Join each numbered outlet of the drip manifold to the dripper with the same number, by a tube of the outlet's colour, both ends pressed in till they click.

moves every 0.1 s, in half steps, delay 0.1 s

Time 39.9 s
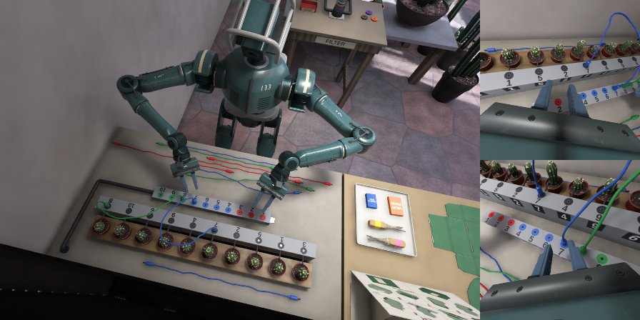C560 R462746359526572436408500462031e396689445 L534728334459569440416498555030e630687392

R507458512503500501500 L600458531503472498500
R506458515503500501500 L600458531503472498500
R506458518503500501500 L598458532505474497500
R508460521503498501500 L600458531505474497500
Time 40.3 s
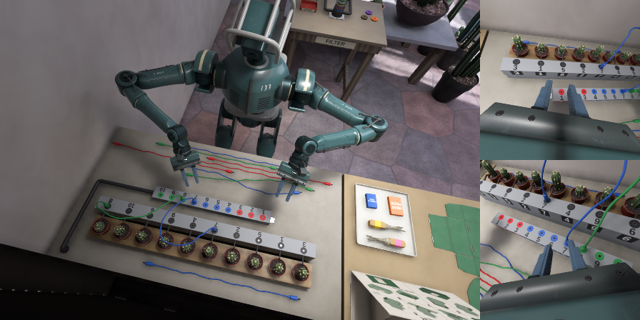C560 R464737361526573437408500462031e395686447 L555719341472571435407498537030e642686405

R511462522503498501500 L600458531505472497500
R512464523503500501500 L601458533506472499500
R511466526503500501500 L601458533506474499500
R513468530503500501500 L601458533505474497500
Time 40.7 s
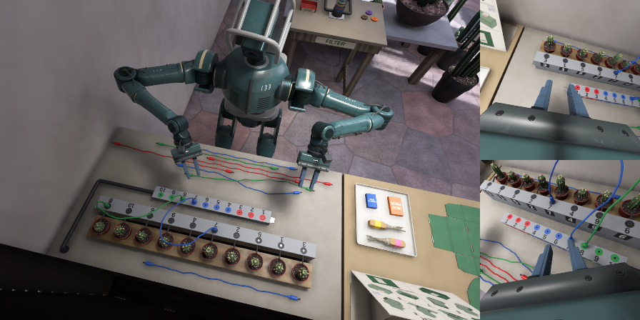C560 R465730366526575439408500461031e395684449 L574711347485573433402498520030e649686415

R513470530503500501500e501480509 L599458534505472497500
R512472528 L599458534505472497500
R511476526503500501500 L599458534503474498500
R509482520 L587462530503476498500
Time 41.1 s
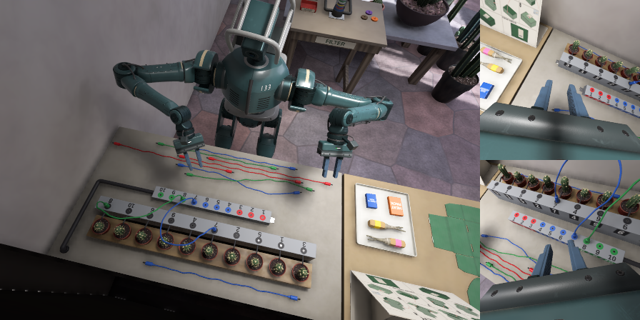C560 R468723372525576440408500461031e395680451 L595702354499575434400499500030e654689429

R508486514 L573470524504480500500
R504492507 L543482514504488500500
R502498503 L516492504
L502498499
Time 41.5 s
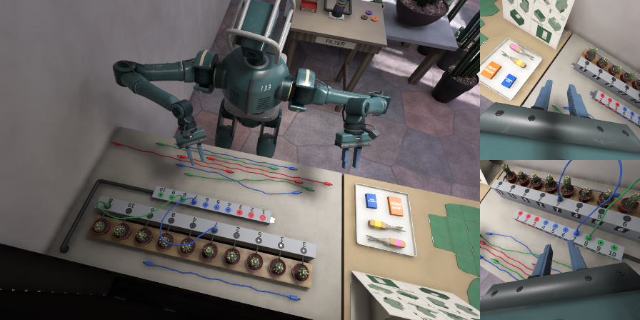C560 R470720375525576441408500461031e395679452 L610695360508577436401499486030e656691436

hold
hold
R500506500 L500506500e500506500
R500518500e500516500 L500520500e499520498
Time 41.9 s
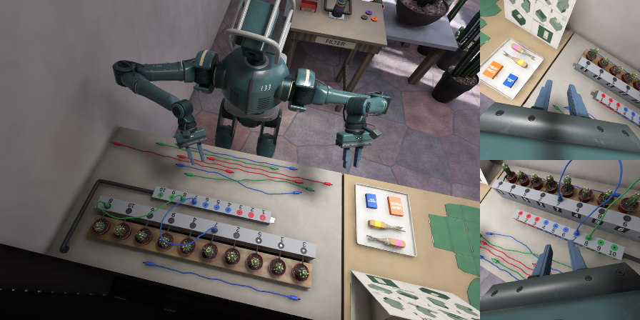C560 R470720376525576441408500461031e395679452 L610695360509577436401500486030e656691436

R500532500e500530500 L500534500e499536498
R500544500e500542500 L500544500e501544502
R500554500e499548498 L500554500e501546506
R500546500e500542500 L500546500e500542504
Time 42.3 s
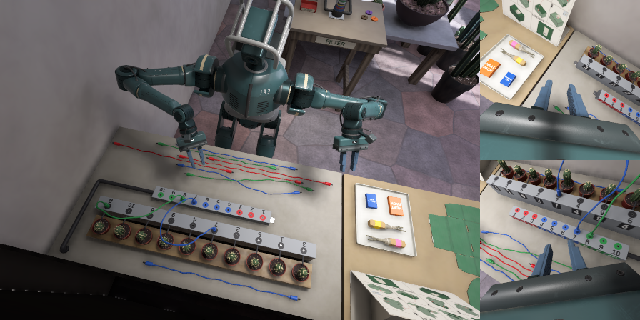C560 R470728376525576441408500461031e395685452 L610703360509577436401500486030e656698436

R500542500e500540500 L500540500e501540502
R500540500e500540500 L500540500e500540500
R500540500e500540500 L500540500e500540500
R500538500e500540500 L500538500e499540498
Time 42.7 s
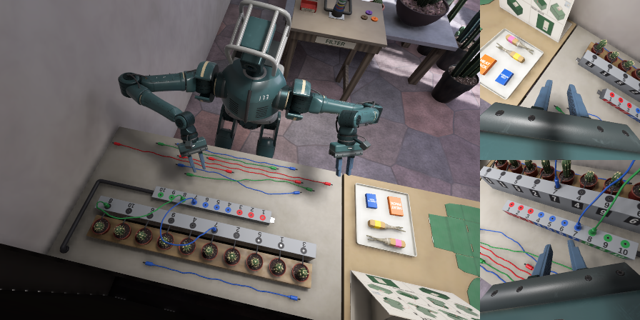C560 R470738376525576441408500461031e395694452 L610712360509577436401500486030e656707436

R500538500e500540500 L500540500e500540500
R500538500e500538500 L499538498e500538500
R500536500e500536500 L498536501e499536498
R500534500e500536500 L498532501e499536498
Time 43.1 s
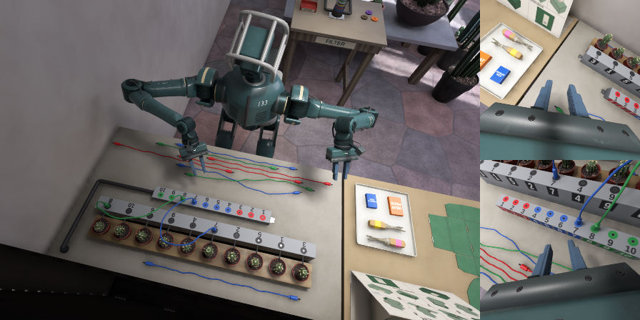C560 R470746376525576441408500461031e395702452 L610721360509577436401500486030e656715436

R500526500e500532500 L500526500e499534494
Re501520502 Le499522494
hold
hold
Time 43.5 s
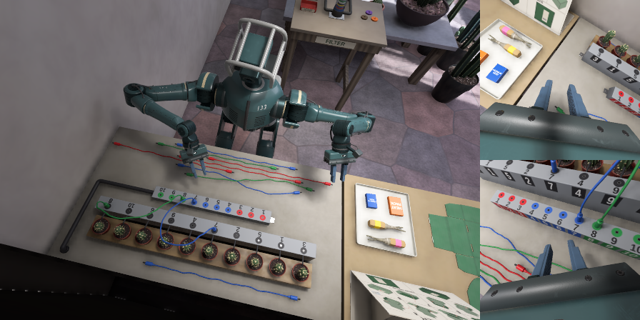C560 R470750375525576441408500461031e395709452 L610725360508577436401500486030e656722435

hold
L500502500
hold
B499501495
B498503487
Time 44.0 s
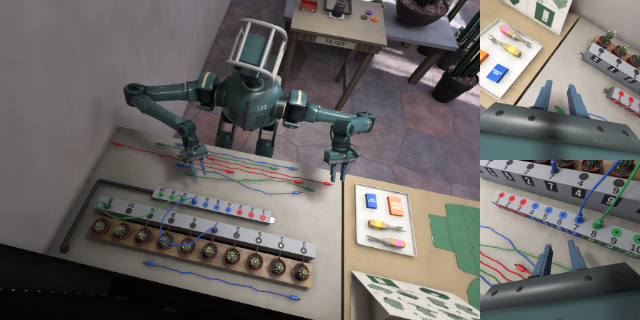C560 R469750376525576441408500461031e395709452 L610725360509577436401500486030e656722435

B497506476
B496509466
B495511456
B494513447
